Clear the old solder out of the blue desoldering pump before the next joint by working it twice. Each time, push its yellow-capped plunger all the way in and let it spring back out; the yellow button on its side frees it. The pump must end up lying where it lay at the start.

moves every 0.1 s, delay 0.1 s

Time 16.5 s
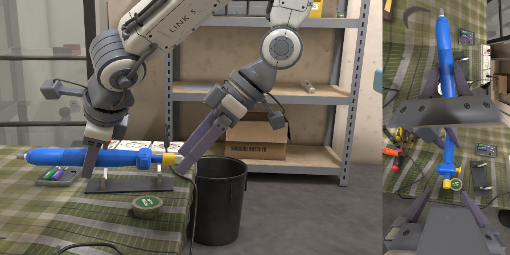C515 R495561415437578501501500600080e559442422 L454564418467579551500446584031e534474369

R461503502
R460503502
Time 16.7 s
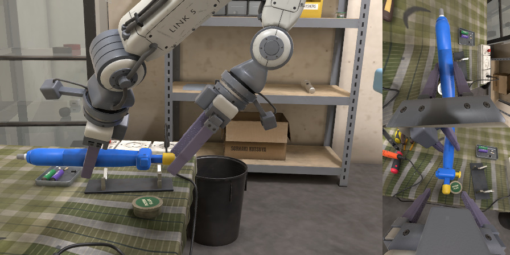C515 R490561415437578501501500600080e558444423 L454564418467579551500446584031e534474369

R466502502
R475502502
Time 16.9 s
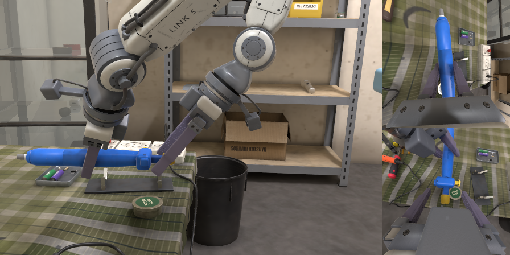C515 R484561415437578501501500600080e555446424 L454564418467579551500446584031e534474369

R485501501
hold
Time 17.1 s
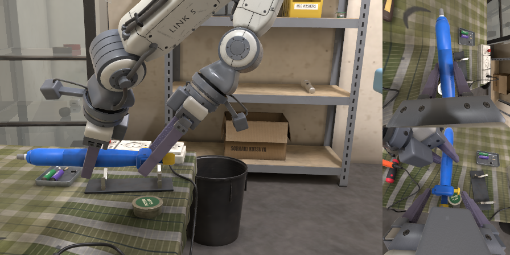C515 R479562416437578501501500600080e553448424 L454564418467579551500446584031e534474369

hold
hold
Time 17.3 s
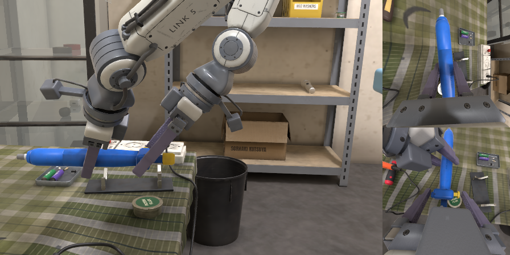C515 R477562416437578501501500600080e553449424 L454564418467579551500446584031e534474369

R500500500500500501460
R500500500500500501460
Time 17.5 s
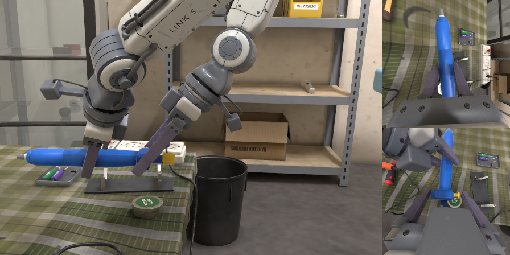C515 R477562416437578501501500600080e553449424 L454564418467579551500446584031e534474369

R500500499500500500460
R500500500500500500490
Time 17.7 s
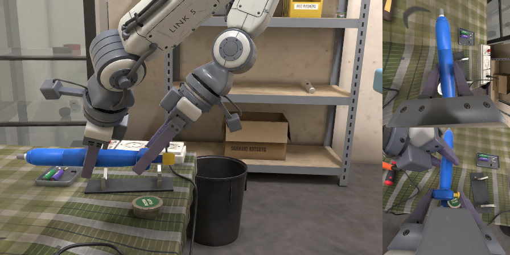C515 R477562416437577501501500600058e553449424 L454564418467579551500445584031e534474370

R500499500500500500490
R500499501500500500490
hold
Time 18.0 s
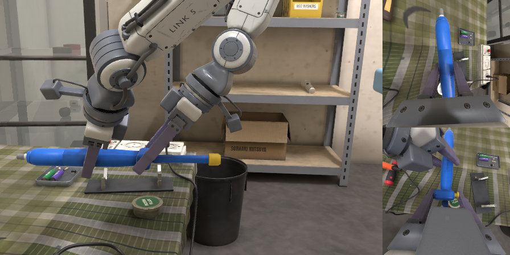C515 R477562415437578501501500600057e553449424 L454564418467579551500445584031e534474370

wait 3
R500500500500501500523
hold
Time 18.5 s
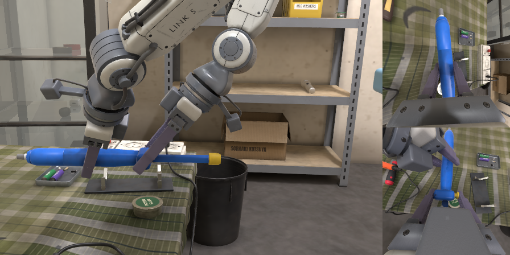C515 R477562416437578501501500600057e553449425 L454564418467579551500446584031e534474370

R500500500
hold
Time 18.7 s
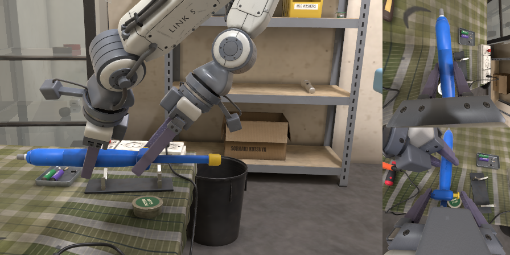C515 R477562416437578501501500600080e553449424 L454564418467579551500446584031e534474369

R504500500
R511500500
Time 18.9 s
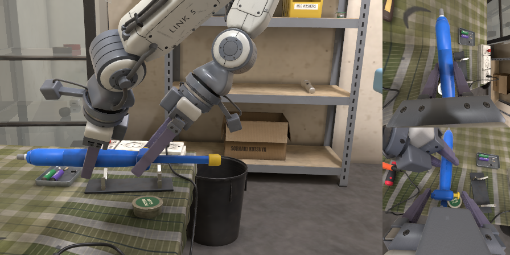C515 R477562416437578501502500600080e553449424 L454564418467579551500446584031e534474369

R524499499
R541498499
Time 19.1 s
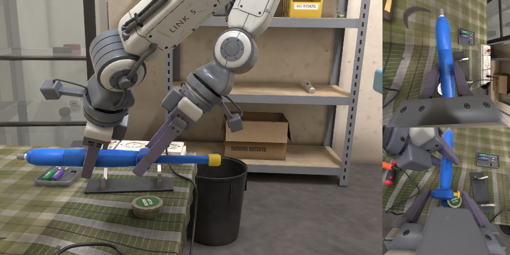C515 R478562416437578501502500600080e553449424 L454564418467579551500446584031e534474369

R556497499499499501500
R566498499
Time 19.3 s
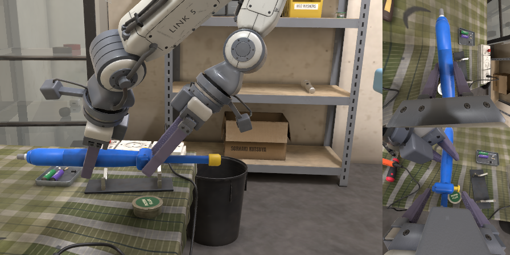C515 R483562416437578501502500600080e555447424 L454564418467579551500446584031e534474369

R570498499499499501460
R569498499
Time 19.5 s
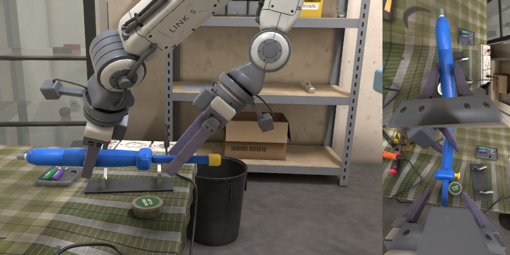C515 R493561415436577501501500600080e558443423 L454564418467579551500446584031e534474369

R560498500
R546498500
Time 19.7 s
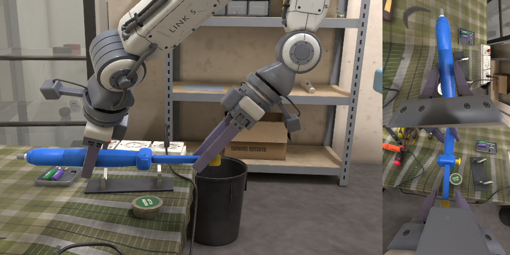C515 R507561415436577500500501600040e563440420 L454564418467579551500446584031e534474369

R529499500
R515499500
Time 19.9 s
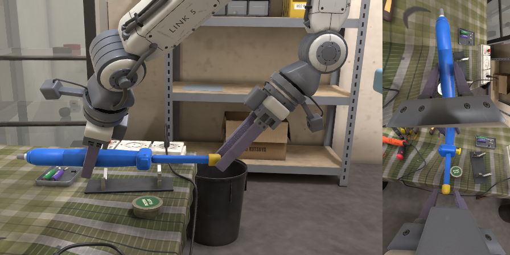C515 R513561415436577500500501600040e564439419 L454564418467579551500446584031e534474369

R506500500
hold
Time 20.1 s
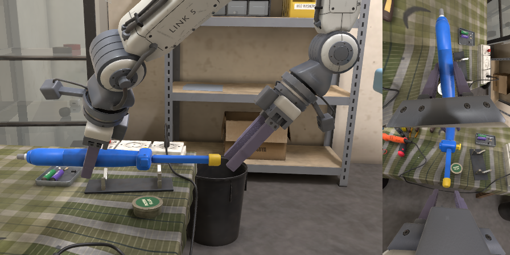C515 R517561415436577500500501600040e565439418 L454564418467579551500446584031e534474369

hold
R500500500500500500460
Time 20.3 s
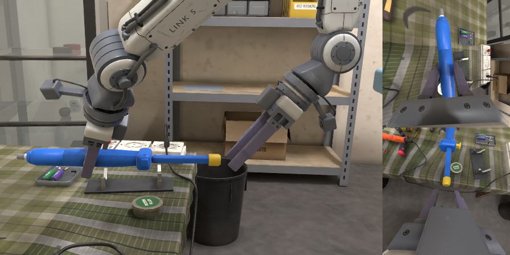C515 R517561415436577500500501600040e565439418 L454564418467579551500446584031e534474369

hold
hold
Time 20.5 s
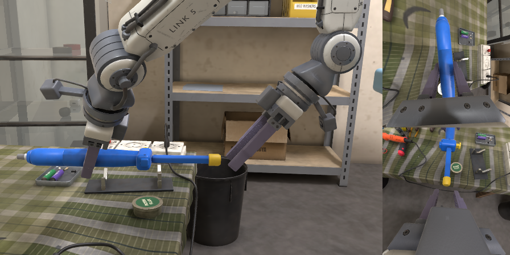C515 R517561415436577500501501600023e565439418 L454564418467579551500446584031e534474369

hold
hold
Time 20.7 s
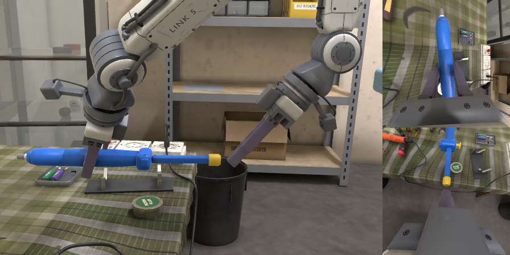C515 R517561415436577500500501600000e565439418 L454564418467579551500446584031e534474369

R495500500
R489499500
R479498500
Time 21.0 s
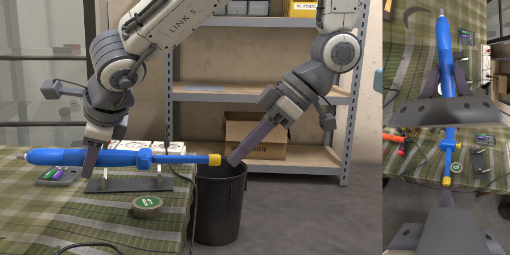C515 R517561415436577500500501600000e565439418 L454564418467579551500446584031e534474369

R470497499
R463497499 L500500500
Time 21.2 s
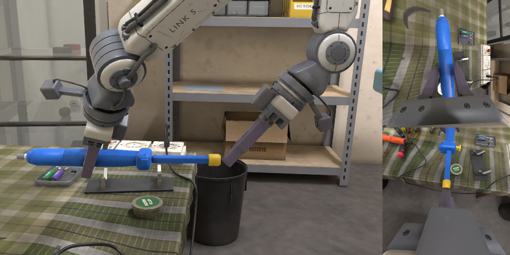C515 R514561415436577500501501600000e564439419 L453564418467579551500446584031e534474369

R456495498
R453495499
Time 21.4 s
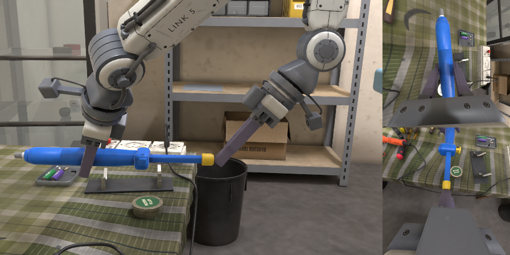C515 R510560415437578500500500600000e563439420 L453564418466579551500446584031e534474369

R452495499
R451495499
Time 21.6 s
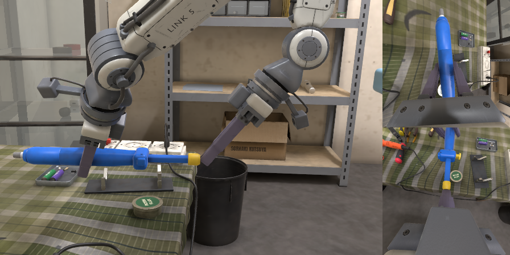C515 R504560415437578500500500600000e562440421 L452563418466579551500445584031e534474369

R452494499
R457494499
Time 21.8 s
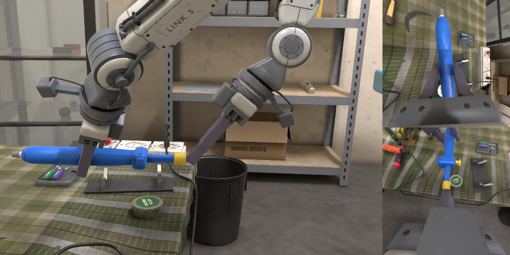C515 R498560415438578500500500600000e560441423 L451563418465579551500445584031e534474369

R464494499
hold
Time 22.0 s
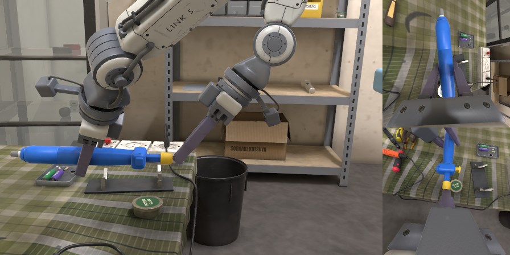C515 R492560415438579500500500600000e559442423 L451563418465578551500445584031e534475369

hold
R487494499
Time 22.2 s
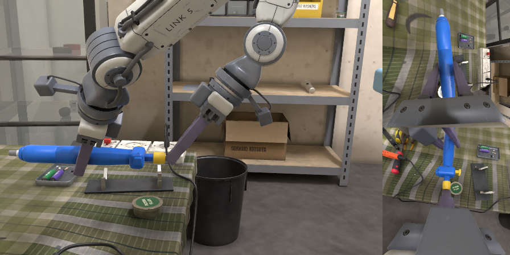C515 R490560415439579500500500600000e558443424 L450563417464578551500445584031e534475369

R492496500
R502498500
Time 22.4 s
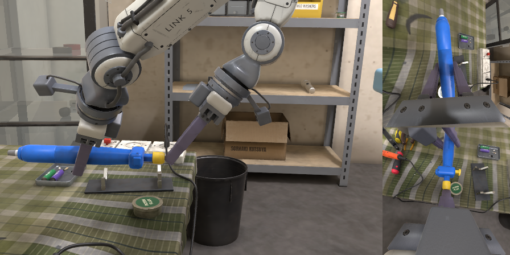C515 R490560415439580500500500600000e558443424 L450563417464578551500445584031e534475369

R511500500
R513501500
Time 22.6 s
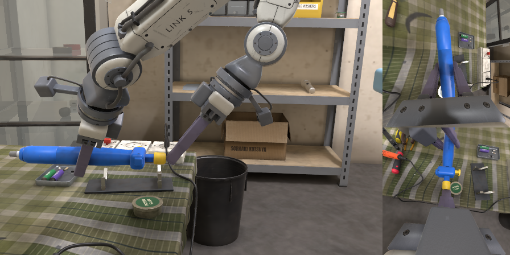C515 R491560415439579500500500600000e558443424 L451563417465578551500445584031e534475369

R512502500499500503540
R508502500500500502540
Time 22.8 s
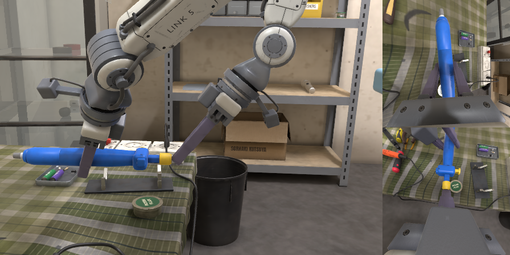C515 R493560415437578500501501600000e559442423 L453564418466579551500445584031e534474369

R506501500500500501540
R503500500500500500540
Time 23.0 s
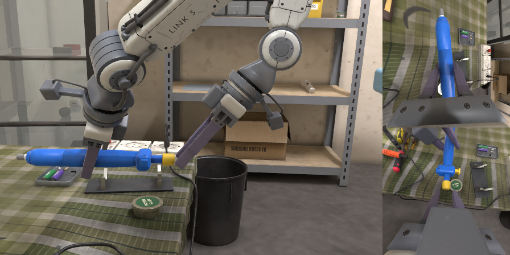C515 R495561415436577500501501600040e559442423 L453564418467579551500446584031e534474369

R501500500500500500500
hold
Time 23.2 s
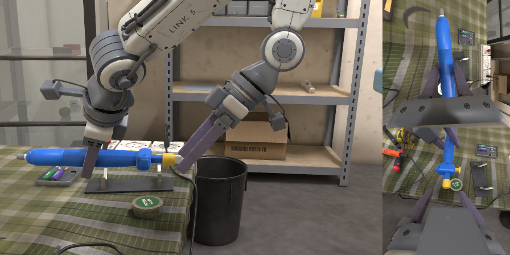C515 R495561415436577500501501600080e559442423 L453564418467579551500446584031e534474369

hold
R495500500
R489501501
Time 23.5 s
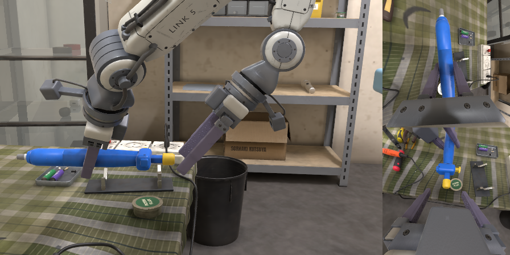C515 R495561415436577500501501600080e559442423 L453564418467579551500446584031e534474369

R478502501
R468502502
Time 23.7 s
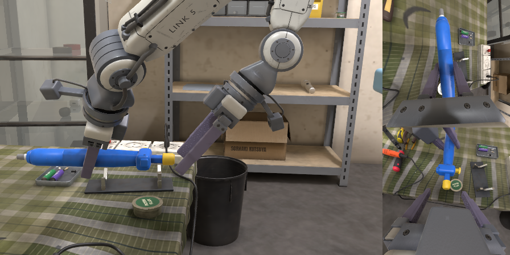C515 R494561415436577500500501600080e559443423 L453564418467579551500446584031e534474369

R462503501
R460502502
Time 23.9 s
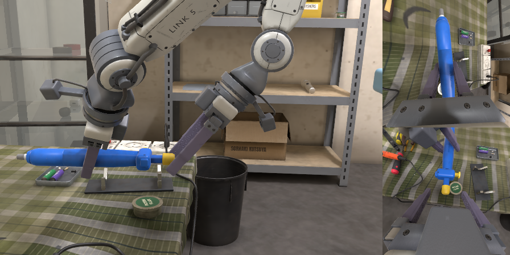C515 R490561415436577500500501600080e557444423 L453564418467579551500446584031e534474369

R466502501
R474501501
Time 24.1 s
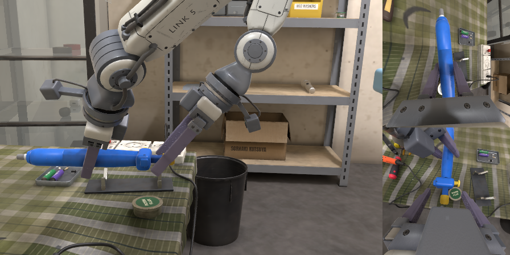C515 R483562415436577500501501600080e555447424 L453564418467579551500446584031e534474369

hold
R493500501
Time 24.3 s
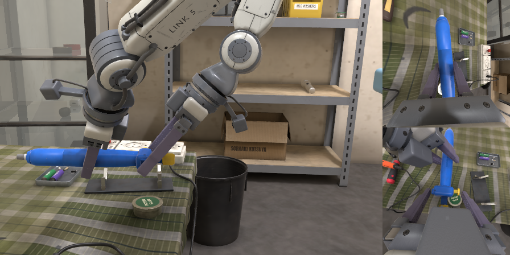C515 R478562416436577500500501600080e553448425 L453564418467579551500446584031e534474369

hold
R499500500
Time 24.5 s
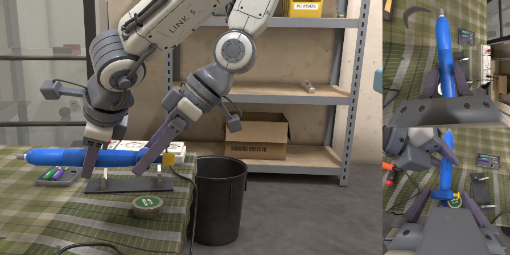C515 R477562416436577500501501600080e552449425 L453564418467579551500446584031e534474369

hold
R500500500500500500460
R500500500500500500460
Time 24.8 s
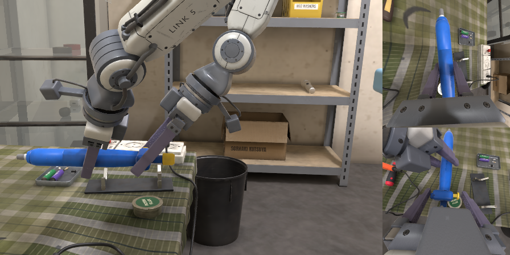C515 R476562416436577500501501600080e552449425 L453564418467579551500446584031e534474369

R500500500500500500460
hold
hold
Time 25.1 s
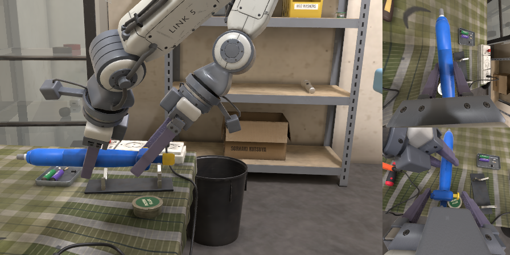C515 R476562416436577500501501600078e552449425 L453564418467579551500446584031e534474369

R500500500500500500460
R500499501500500500490
